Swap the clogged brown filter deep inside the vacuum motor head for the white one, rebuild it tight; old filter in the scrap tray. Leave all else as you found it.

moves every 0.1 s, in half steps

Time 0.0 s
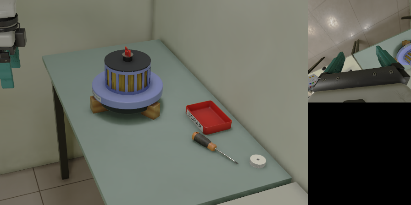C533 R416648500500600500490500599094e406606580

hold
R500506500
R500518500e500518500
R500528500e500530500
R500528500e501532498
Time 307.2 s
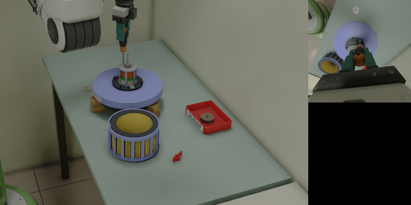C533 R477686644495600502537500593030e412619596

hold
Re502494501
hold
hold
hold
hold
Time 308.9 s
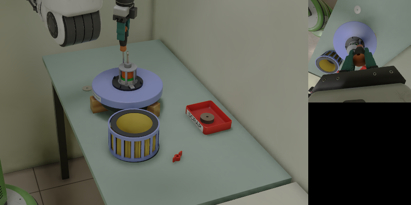C533 R477685644495600502531500595030e413620596

R500466500
R500438500
R501414498
R506410495500496500500e504450501
R516422490500490500500e510456503
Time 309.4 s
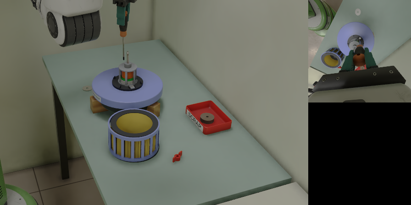C533 R477668644495600502530500595030e412611596

R541446475500478500500e524466510
R566470458500462500500e535480515
R580492445500452500500e546494521
R586504441498450499500e548498519
R588514439498450499500
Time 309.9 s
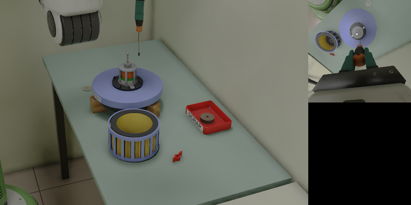C533 R494661632495600500496500600030e422606600

R586518441500448500500
R584520438500448500500
R580526437500448500500e562512517
R579528435500448500500e558510514
R577530434501448498500e559518512
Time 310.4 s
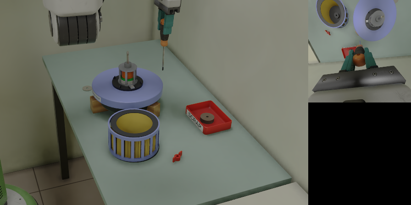C533 R517667616495600498451499587030e438609605

R576532431498448499500e566522510
R574532431498448499500e565520508
R571534428500448500500e568522504
R567534427500450500500e566520502
R566536424500450500500
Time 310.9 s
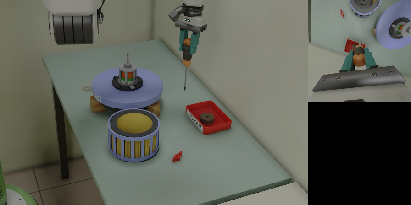C533 R536676596497600496416500555030e456615606

R562536423501450498500
R560538420501450498500
R558538422500450500500e568522490
R555540419500450500500e569524486
R553540418500450500500e571526482
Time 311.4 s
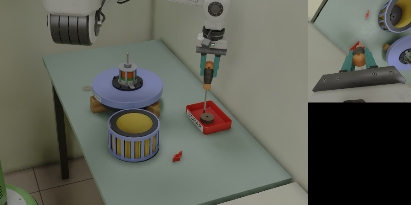C533 R552687575499600495401500511030e475622604

R551540417498450499500e567528479
R548542419498452499500
R545544416501452498500
R545548416501452498500
R545548418500454500500
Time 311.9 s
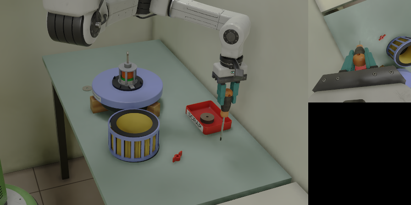C533 R565699552502600495406500467030e493631596

R541550423500456500500e565532460
R534550433500462500500e554528462
R524548451500472500500
R515538473501486498500
R505528491
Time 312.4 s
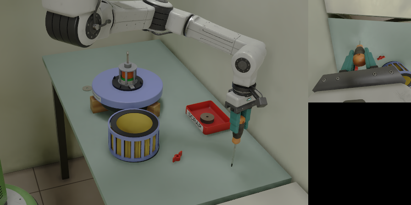C533 R573712537503600496419500441030e506639587

R500512500
hold
hold
R493500510500500500508
R485504521
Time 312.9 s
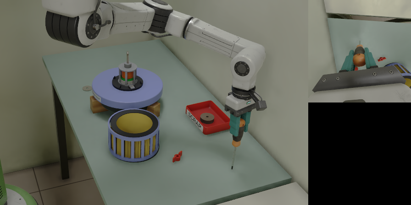C533 R573713538503600496419500441030e505640587

R475508532501498503500
R469512540
R460520555503500503508e456498526
R454532561e450502526
R451544564503500503500
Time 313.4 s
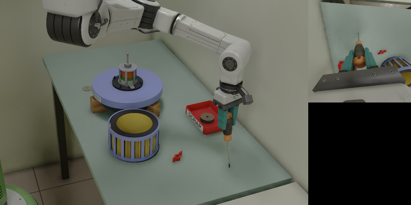C533 R564716550503600497420500440031e494640594

R451554564
R454562561
R457564558502500501500e453522508
R464572549503500503500
R470574541
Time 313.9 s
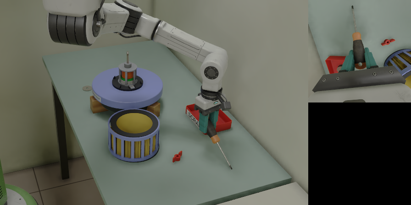C533 R553733565501600499420500440031e481646597

R476572530
R483568522502500501500e490528491
R489558515
R493542508502500501500
R496528505
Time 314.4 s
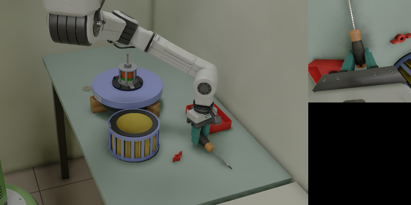C533 R548750571500600499420500440031e478655594

R499516504
R499508502
hold
hold
hold
R500500500502500501511
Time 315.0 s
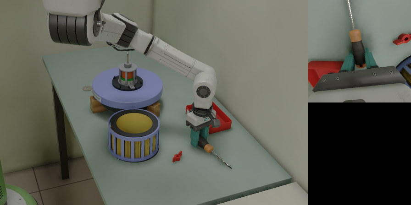C533 R548752571500600500420500440031e478656594

hold
hold
hold
hold
hold
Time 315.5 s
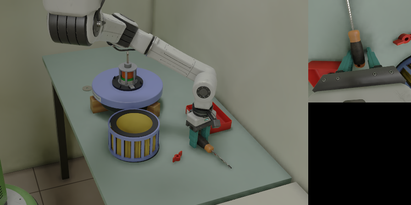C533 R548752571500600500420500441042e478656594

hold
hold
R500480500
R498460499
R494434498500504500500e489460522
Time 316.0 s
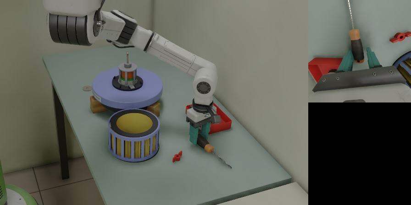C533 R548746571500600500419500441042e477654595

R487418494500512500500e483448526
R464416489500528500500e468442530
R441424480500546500500e458440529
R427434473499558502500e450442526
R420444469499566502500e449444522
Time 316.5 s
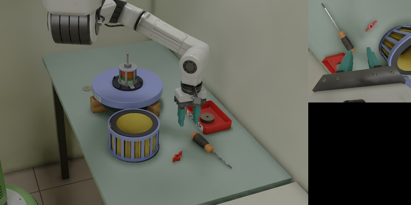C533 R535726566500600501403501474042e468638602

R413456469499570502500e448444519
R410464468497572501500e447446515
R410472466497574501500e450448512
R414482467500570500500
R434500475500554500500
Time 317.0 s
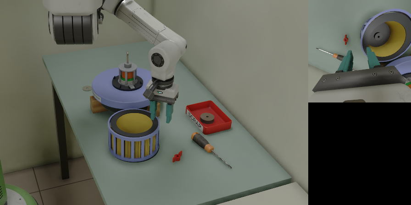C533 R511718558501600500407501538042e455625606

R459514485499534502500
R481524494499516502500
R495526496
R500518500
hold
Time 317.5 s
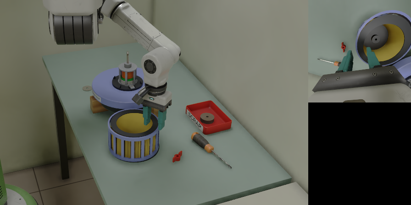C533 R508723557500600500412500548042e453626606

R500502500
hold
hold
hold
R499510497
R499524496500502500500
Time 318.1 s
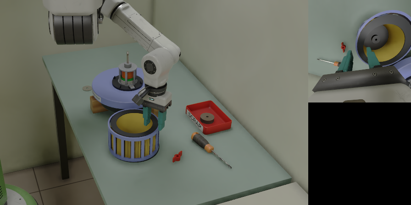C533 R508724556500600500412500548042e453627605

R499534496
R501538498
R500532500
R500520500
R500508500
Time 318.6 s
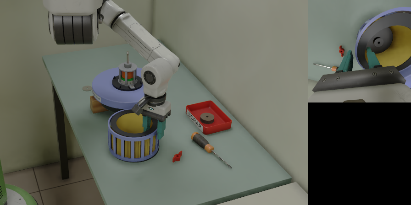C533 R508733556500600500413500548042e454634604

R500502500
hold
hold
R500506500500500500478e506500500
R500512500
R500510500
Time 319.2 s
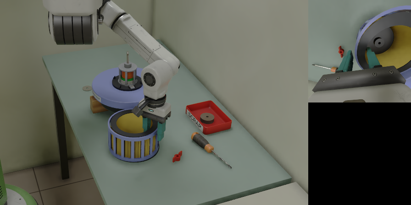C533 R508734556500600500413500548042e455634604

hold
hold
hold
hold
R500496500
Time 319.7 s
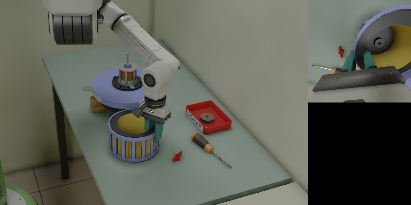C533 R508735556500600500413500549027e455634604

R500482500
R500460500
R499430502500500500504
R500408506e491430510
R498398518e481414509
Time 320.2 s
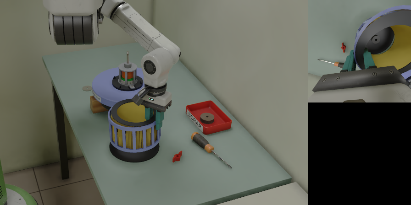C533 R508721557500600500412500548026e453625606

R496398526
R494400538
R493404548
R492410560e447418483
R492416567
